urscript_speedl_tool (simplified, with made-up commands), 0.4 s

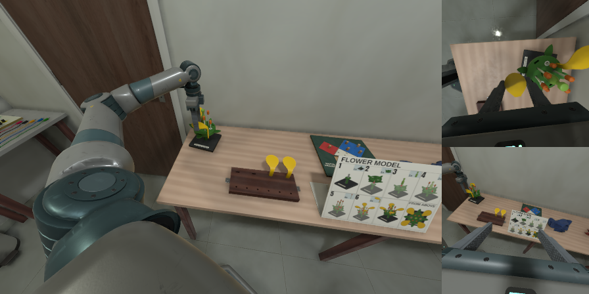R 467 35 -78, 4 62 78, 100 -2 -4, 128. L -122 454 637, 1 100 -1, 5 1 100, 58. Base. Head 39 44. Camera 1515, 0 70 72, 100 0 0

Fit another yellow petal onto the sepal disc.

right: speedl(in_tool([0.001, -0.001, 0.001, 0.00, 0.00, 0.00]), a=5)
right: rq_move(0)
left: speedl(in_tool([0.124, 0.124, 0.014, -0.01, 0.01, -0.84]), a=5)
left: rq_move(143)
set_base([0.000, 0.000, 0.000])
set_head([0.00, 0.00])
